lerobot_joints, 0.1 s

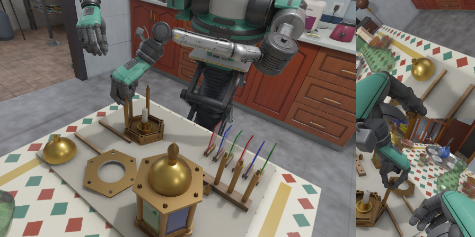R joints 41 100 -33 116 118 -46 -10, 453 -312 245, -2 27 -96, 89 44 10, 30, tips 15 24 124, 21 69 126, 4 69 125, -12 70 122, -28 72 109. L joints 83 4 -78 77 48 -66 42, 561 -154 158, 1 -2 -100, -85 52 -2, 4, tips 16 -35 124, 23 -53 126, 6 -57 125, -10 -42 56, -22 -42 51. Torso joints 228. Base. Camera 1015 194 515, -75 -28 -60, -41 91 10
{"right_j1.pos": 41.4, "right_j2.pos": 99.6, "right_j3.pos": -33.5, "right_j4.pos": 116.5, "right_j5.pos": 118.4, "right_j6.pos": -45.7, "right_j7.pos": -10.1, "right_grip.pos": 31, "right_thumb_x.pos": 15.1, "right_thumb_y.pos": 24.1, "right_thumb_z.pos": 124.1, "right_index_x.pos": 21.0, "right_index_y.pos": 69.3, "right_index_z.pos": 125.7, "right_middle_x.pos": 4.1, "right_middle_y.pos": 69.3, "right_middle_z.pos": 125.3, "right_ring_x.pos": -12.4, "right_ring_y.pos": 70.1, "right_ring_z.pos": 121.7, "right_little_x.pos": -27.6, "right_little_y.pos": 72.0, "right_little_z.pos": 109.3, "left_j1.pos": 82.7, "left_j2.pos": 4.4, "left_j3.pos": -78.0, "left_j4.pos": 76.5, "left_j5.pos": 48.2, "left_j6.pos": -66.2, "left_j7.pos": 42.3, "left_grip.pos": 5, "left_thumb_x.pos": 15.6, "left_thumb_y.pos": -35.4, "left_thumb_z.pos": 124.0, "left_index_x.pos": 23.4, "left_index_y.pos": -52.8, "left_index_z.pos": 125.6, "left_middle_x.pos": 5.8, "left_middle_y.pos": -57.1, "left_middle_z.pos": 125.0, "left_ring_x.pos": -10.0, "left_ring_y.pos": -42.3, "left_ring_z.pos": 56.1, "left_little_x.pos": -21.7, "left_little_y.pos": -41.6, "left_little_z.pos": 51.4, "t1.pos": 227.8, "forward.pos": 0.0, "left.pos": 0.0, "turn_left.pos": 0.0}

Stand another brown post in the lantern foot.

{"right_j1.pos": 41.4, "right_j2.pos": 99.6, "right_j3.pos": -33.4, "right_j4.pos": 116.4, "right_j5.pos": 118.4, "right_j6.pos": -45.7, "right_j7.pos": -10.1, "right_grip.pos": 31, "right_thumb_x.pos": 15.1, "right_thumb_y.pos": 24.7, "right_thumb_z.pos": 124.3, "right_index_x.pos": 21.0, "right_index_y.pos": 69.4, "right_index_z.pos": 125.7, "right_middle_x.pos": 4.1, "right_middle_y.pos": 69.2, "right_middle_z.pos": 125.4, "right_ring_x.pos": -12.4, "right_ring_y.pos": 70.5, "right_ring_z.pos": 121.8, "right_little_x.pos": -27.6, "right_little_y.pos": 71.9, "right_little_z.pos": 109.4, "left_j1.pos": 82.1, "left_j2.pos": 4.6, "left_j3.pos": -78.4, "left_j4.pos": 76.9, "left_j5.pos": 47.2, "left_j6.pos": -65.6, "left_j7.pos": 42.9, "left_grip.pos": 0, "left_thumb_x.pos": 17.0, "left_thumb_y.pos": -46.6, "left_thumb_z.pos": 120.2, "left_index_x.pos": 22.0, "left_index_y.pos": -47.1, "left_index_z.pos": 123.5, "left_middle_x.pos": 6.2, "left_middle_y.pos": -50.5, "left_middle_z.pos": 122.2, "left_ring_x.pos": -10.5, "left_ring_y.pos": -41.9, "left_ring_z.pos": 56.5, "left_little_x.pos": -21.1, "left_little_y.pos": -40.7, "left_little_z.pos": 52.2, "t1.pos": 227.8, "forward.pos": 0.1, "left.pos": 0.0, "turn_left.pos": 0.0}
